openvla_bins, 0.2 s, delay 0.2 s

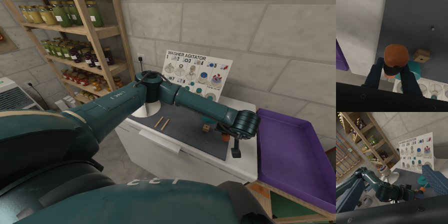R 373 -3 192, -52 -54 66, 81 -7 58, 110. L 258 82 511, 23 24 94, -92 -27 30, 33. Camera 1355, 0 -72 -70

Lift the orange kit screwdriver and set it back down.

128 128 128 128 128 128 255 103 105 124 103 87 86 1
